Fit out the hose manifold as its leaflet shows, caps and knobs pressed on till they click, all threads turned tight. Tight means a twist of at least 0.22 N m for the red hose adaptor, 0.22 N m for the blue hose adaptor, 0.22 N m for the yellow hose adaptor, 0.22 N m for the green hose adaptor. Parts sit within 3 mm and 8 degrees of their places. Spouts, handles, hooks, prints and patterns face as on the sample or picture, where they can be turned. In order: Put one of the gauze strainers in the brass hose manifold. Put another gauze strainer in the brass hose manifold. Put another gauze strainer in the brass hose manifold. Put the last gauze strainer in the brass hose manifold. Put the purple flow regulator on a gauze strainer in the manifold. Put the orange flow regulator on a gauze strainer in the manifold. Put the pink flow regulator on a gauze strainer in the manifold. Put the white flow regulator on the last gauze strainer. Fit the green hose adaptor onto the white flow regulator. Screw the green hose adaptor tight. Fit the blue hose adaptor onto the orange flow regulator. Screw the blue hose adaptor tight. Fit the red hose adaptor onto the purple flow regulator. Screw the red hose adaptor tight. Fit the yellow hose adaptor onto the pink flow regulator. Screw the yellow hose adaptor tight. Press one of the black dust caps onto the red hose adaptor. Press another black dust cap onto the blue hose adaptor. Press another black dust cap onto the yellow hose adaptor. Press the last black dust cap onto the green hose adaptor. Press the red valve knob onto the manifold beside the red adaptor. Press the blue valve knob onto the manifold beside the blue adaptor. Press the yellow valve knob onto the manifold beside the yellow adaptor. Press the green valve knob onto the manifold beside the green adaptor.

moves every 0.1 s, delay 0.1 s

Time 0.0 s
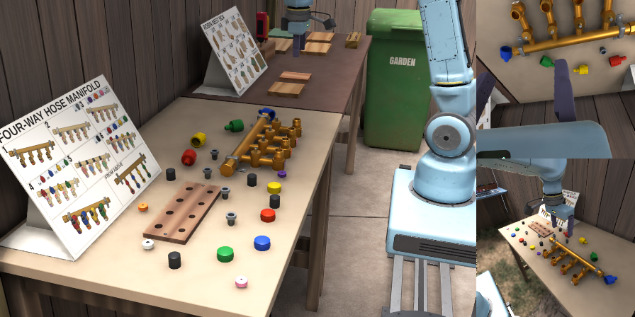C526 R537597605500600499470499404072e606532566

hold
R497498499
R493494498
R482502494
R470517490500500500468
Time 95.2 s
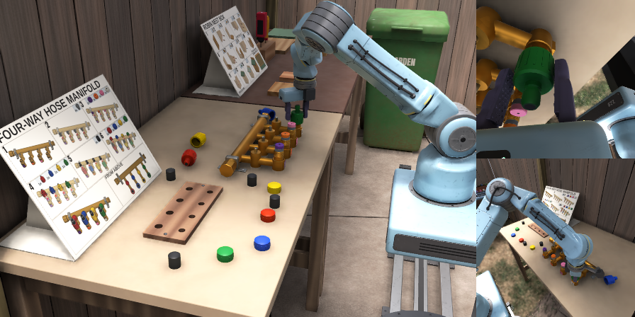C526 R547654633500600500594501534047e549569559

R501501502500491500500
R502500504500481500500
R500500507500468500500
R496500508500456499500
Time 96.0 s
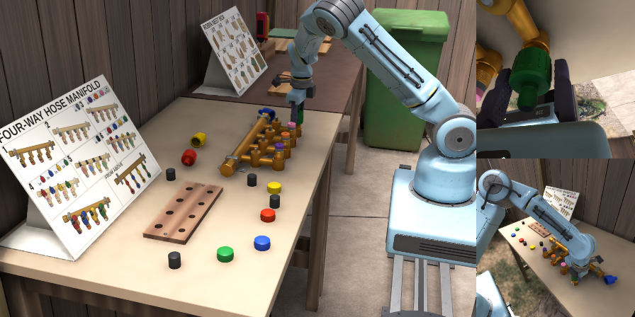C526 R544654636500600500533500594047e557560569

R488500499500442500500
R489500496500442499500
R490500494500441499500
R492500492499442499500
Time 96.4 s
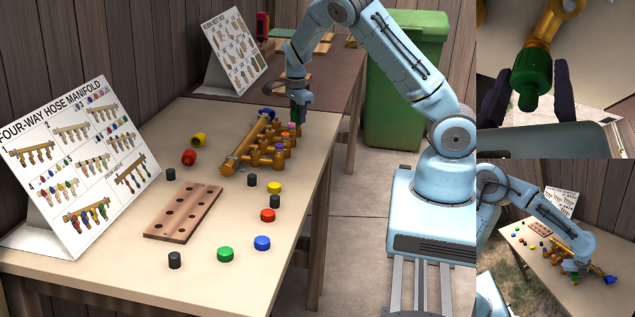C526 R539654636500600500448500585047e564555575

R494500490499442499500
R496500489500443500500
R499500488500442500500
R501500489500443499500
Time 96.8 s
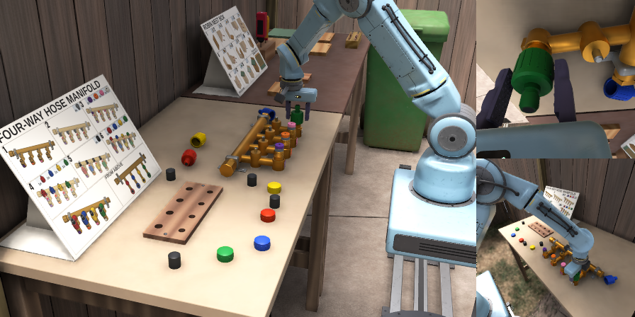C526 R537654632500600500401500513047e571551580

R503500489500442499500
R506500490499442500500
R508500492500442500500
R509500494500442500500
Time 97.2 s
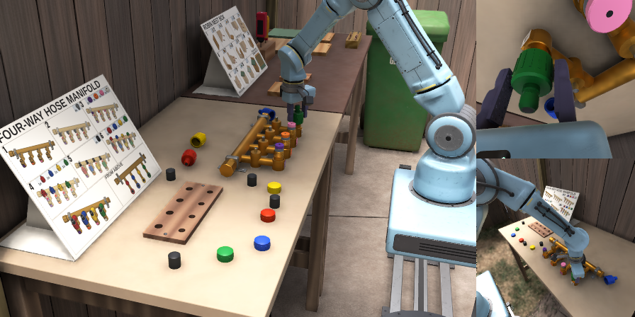C526 R538654627500600500427500432047e579548584

R510500496500442499500
R512500499500442499500
R511500500500443500500
R511500503500444500500
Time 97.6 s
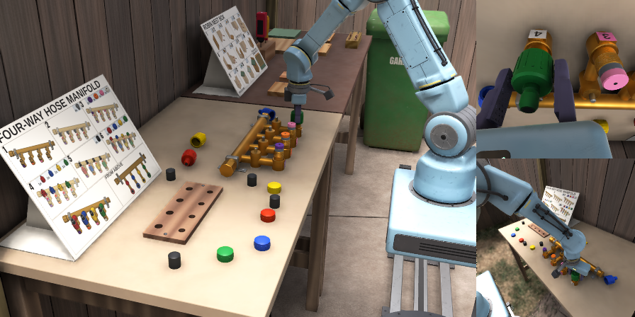C526 R542654626500600500495500400047e587546590

R510500505500444500500
R508500507500445500500
R506500509500445500500
R504500510500445500500
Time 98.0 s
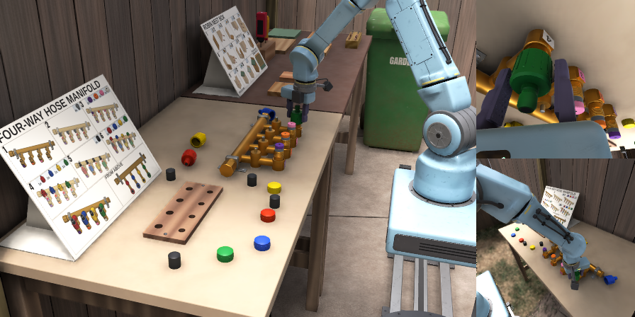C526 R547654628500600500579500439047e595545596

R502500510500446500500
R501500510500449500500
R498500508500457500500
R496500505500469500500
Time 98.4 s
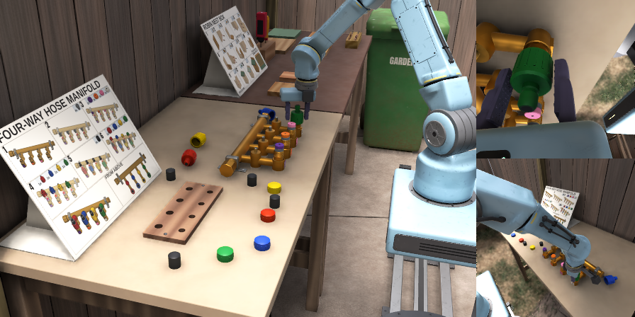C526 R548654632500600500599500516047e601548604

R496500503500480500482
R498500501
hold
R499500499500500500500
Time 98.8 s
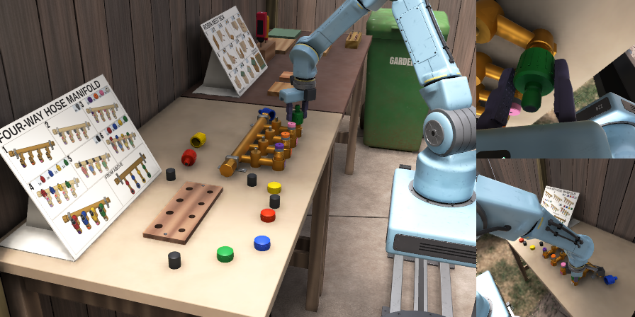C526 R547654634500600500589500546039e602550607

hold
hold
hold
hold
R501500498500511500500
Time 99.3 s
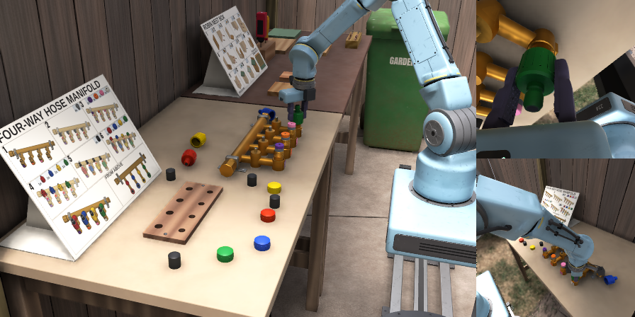C526 R546654633500600500589500546037e602550607

R501500496500523500500
R501501494500536500500
R501501493500546500500
R499501492500551500500
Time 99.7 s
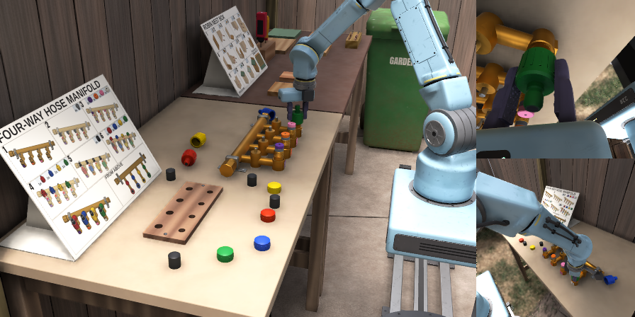C526 R547654632500600500597500524037e600548604

R498501491500554500500
R496501492500556500500
R495501493499556501500
R493501495500556501500
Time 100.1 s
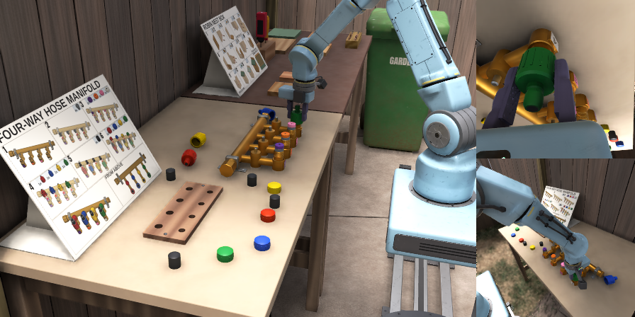C526 R546654628501600500580500440037e594546597

R492501496500557500500
R491501498500559501500
R491501500500559501500
R492501502500558501500
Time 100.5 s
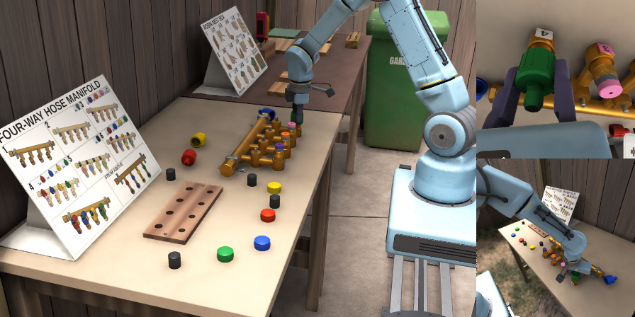C526 R543654627500600500517500401037e587546590

R492501504500558501500
R494501506500558501500
R495500507500559501500
R497500509501559501500
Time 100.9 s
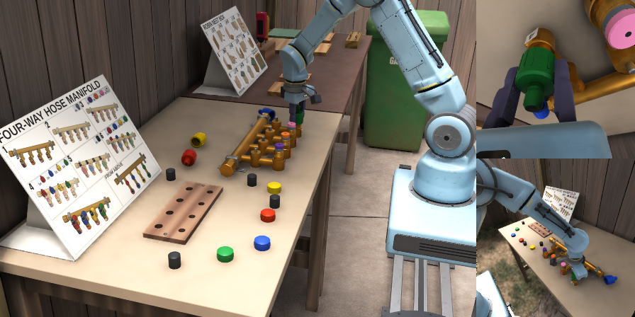C526 R539654628500600500427500431037e580548585

R499500509501559501500
R501500510501559501500
R503500510501559501500
R505500509501559501500e482510487
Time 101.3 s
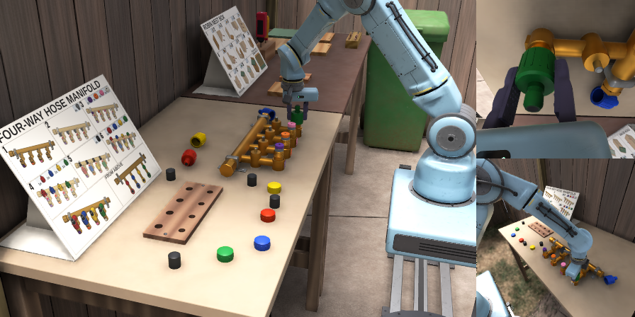C526 R537654631500600500400500502037e572551580

R507500508501559501500
R509500507501559501500
R510500505501559501500
R511500503502558501500
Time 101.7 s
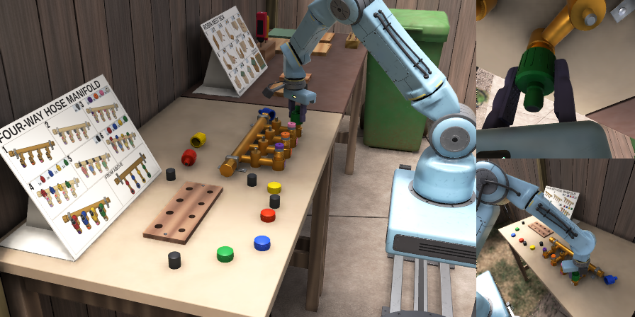C526 R539654635500600499448501585037e565555575

R511500501502558500500
R511500499502555500500
R510500498502550500500
R508499497502544500500
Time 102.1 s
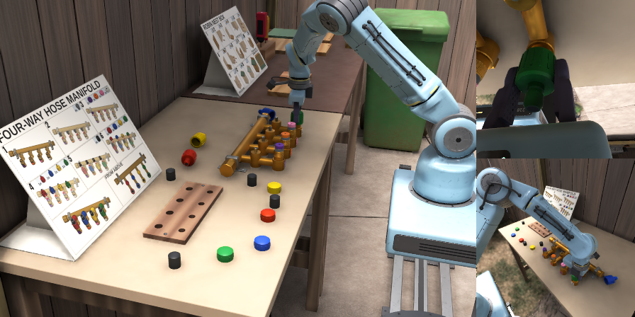C526 R543654635500600498531502595037e557560569

R507499497502539500500
R506499497502534499500
R505499497502530499500
R505499497501525499500
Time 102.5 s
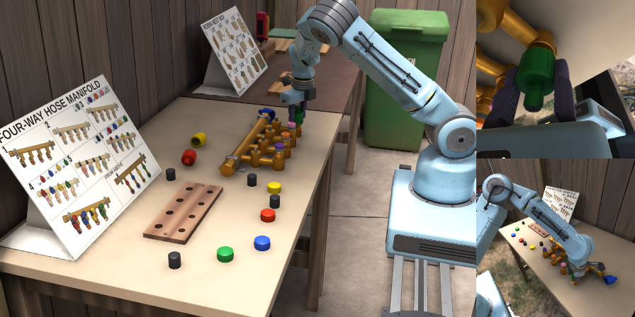C526 R545655634499600499579501561037e552565563

R504500497501522500500
R503500499501515500500
hold
hold
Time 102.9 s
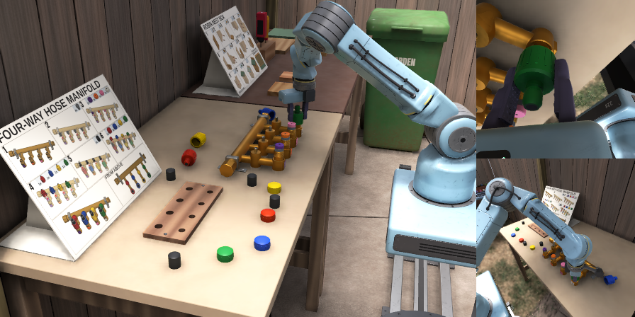C526 R546655632499600500593501537037e549569559

R502499502500502499517
hold
hold
hold
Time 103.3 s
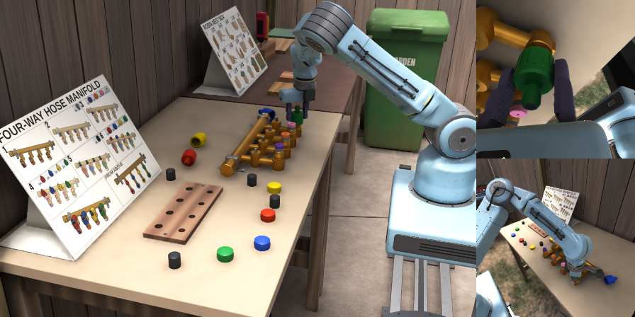C526 R547654633500600500594500534043e549569559

hold
R501495500
R503488501
R499477507499497499500
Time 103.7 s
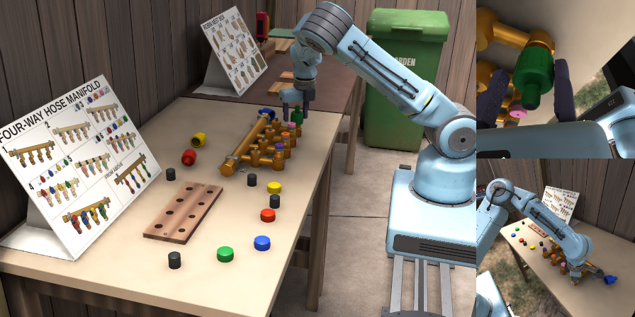C526 R547654633500600500594500533054e549569559

R492470516498493498500
R482479528497490498500
R473494538496489497478
R469504544496489497500
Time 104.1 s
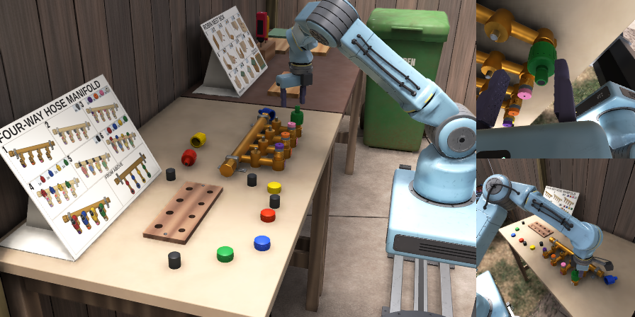C526 R543643639502600498591499542054e552566565

R469507544496489498500
R472508540497490498500
R474509536497491498500
R476509532497492499500
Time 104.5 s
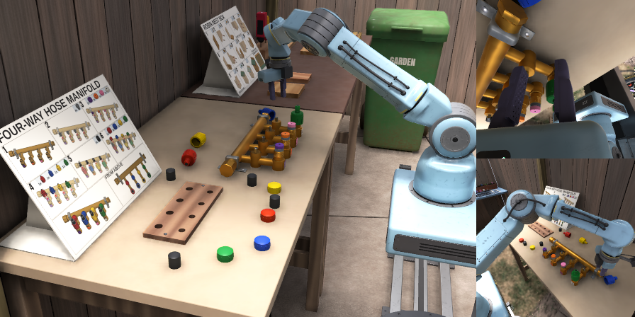C526 R530645658508599493583498556032e549578585

R480510528497492499500
R482512525497492499500
R484514522497493499500
R489515516498494500500
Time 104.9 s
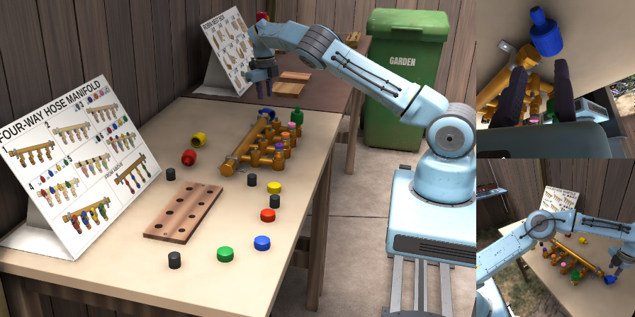C526 R520649671511599489575499566032e551592603

R493514508498496500500
R497508503499498500500
R499503501500499500500
hold
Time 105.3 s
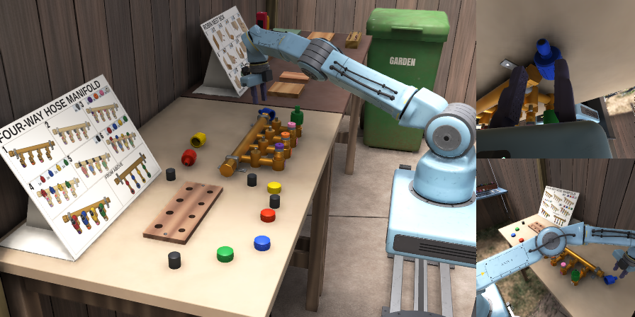C526 R517654675513598487571500570032e553602612

R500500500
R500502500
R499507498500501500500
R499513497500502500500
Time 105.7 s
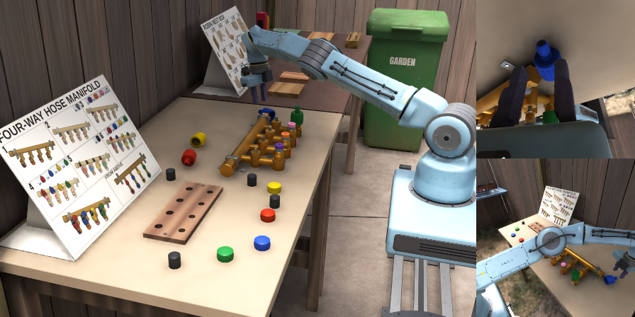C526 R517655675512598488571500571032e553602612

R500517496
R501518496
R500516497
R500513498500500500478
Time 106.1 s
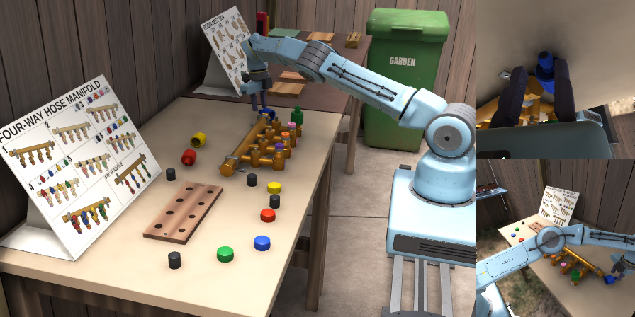C526 R517660674512598487572500569032e551603610

R500507498
R499502498
hold
hold
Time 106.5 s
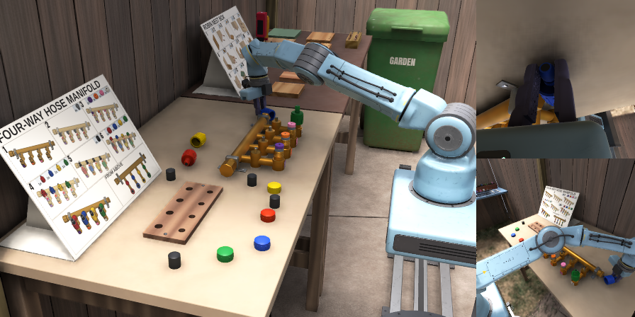C526 R517665673512598487572500569015e550604609

hold
hold
R501493499500500500490
R502485498498497500500
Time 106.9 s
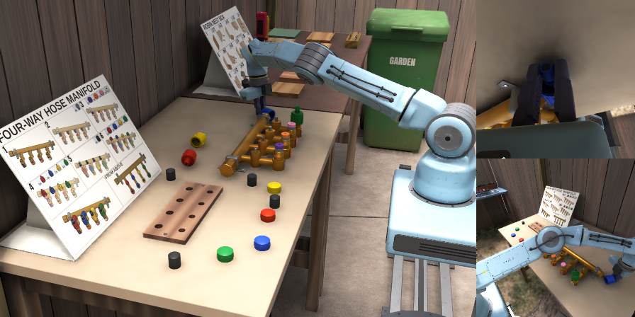C526 R517665673512598487572500569015e550604609

R502473495492487502500
R503466492485478503500
R506462485481472504500
R509465477479470506500
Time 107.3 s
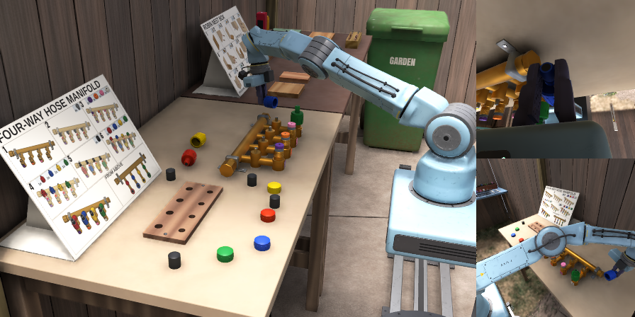C526 R518654671513597479558510581014e554601612

R507469472478469509500
R505473471477469511500
R501479471478471512500
R498483468477472514500
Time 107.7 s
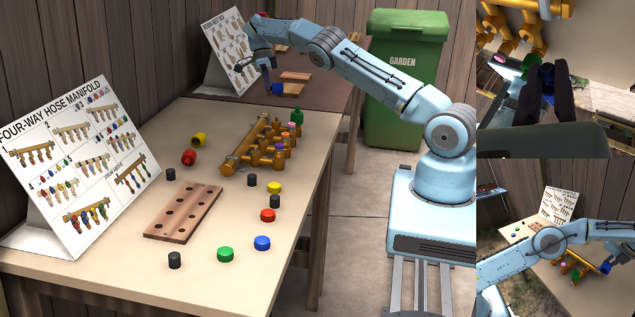C526 R521639658516587454508546589014e559595616

R500487462477473516500
R502492457477474518500
R503493452477476519500
R505494449477477521500
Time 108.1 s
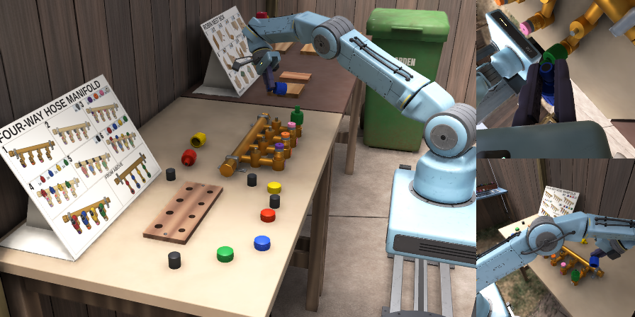C526 R521634641519573434462568563014e562587614

R506494447477478523500
R507494446477480524500
R507495447476482525500
R508495447476483526500
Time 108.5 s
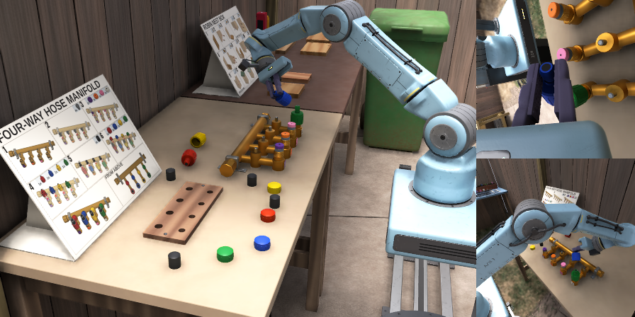C526 R524632622520556420429565528014e567575609

R507497451477485527500
R507499454477487528500
R506504460478490527500
R505508468479492525500
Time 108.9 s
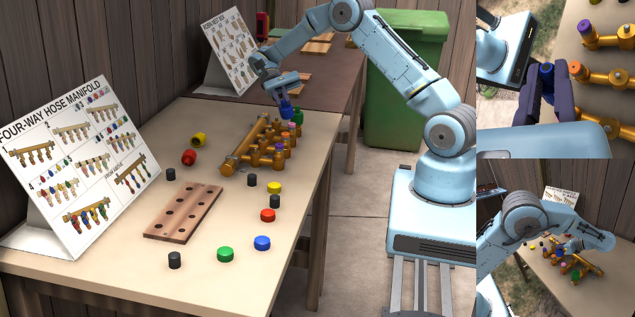C526 R527631600521534409406533491014e572569608

R503510481485495519500
R502510491490497512500
R501506496495499506500
hold
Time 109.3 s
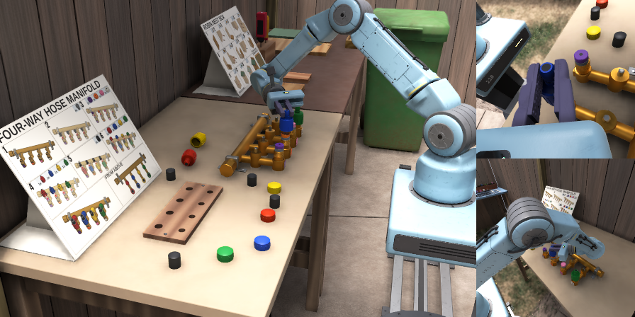C526 R529635591522517404402501478014e573572613

hold
hold
R499504500
R499508500
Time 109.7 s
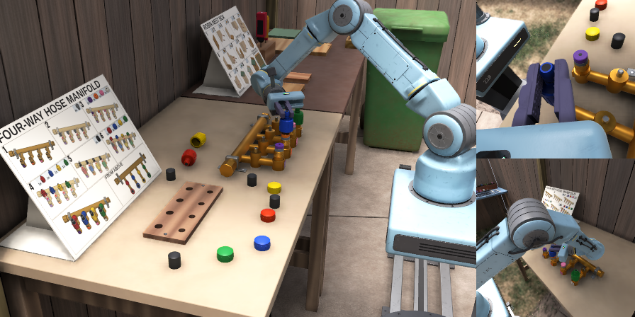C526 R529635591521517404402500478014e573573613

R499511500
R500511500
R500510500
R500510500
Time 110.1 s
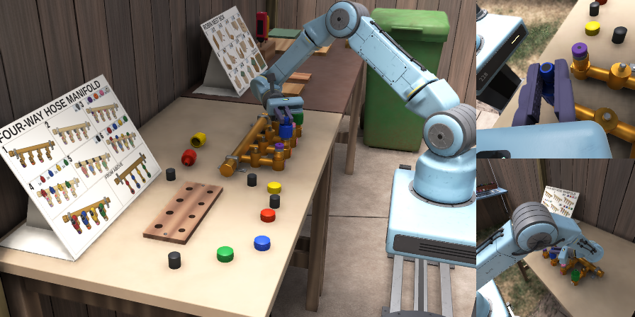C526 R529639591521517404402500478014e571575614

R500510500
R500508500
R500504500
R500502500
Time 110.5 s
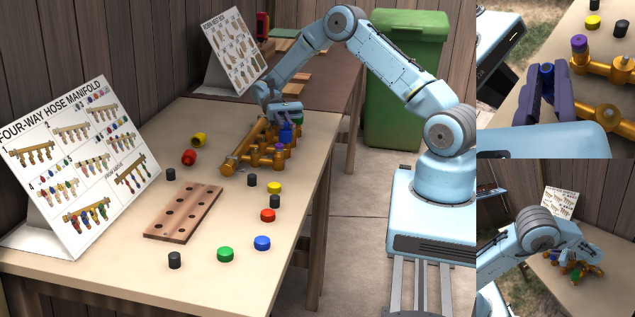C526 R529643591521517404402500478014e570578615

hold
hold
R500502500501500500520
hold
hold
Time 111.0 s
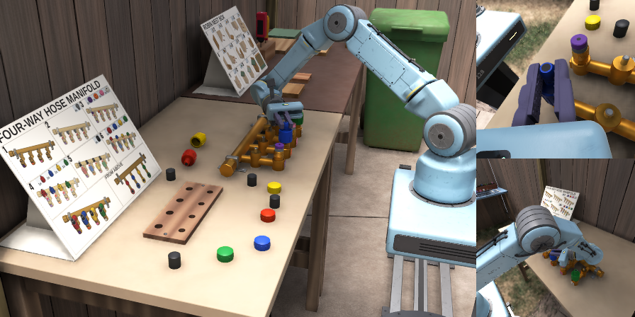C526 R528643591521517404402500479016e570578615

hold
hold
hold
R497500499500499500522
R490500497
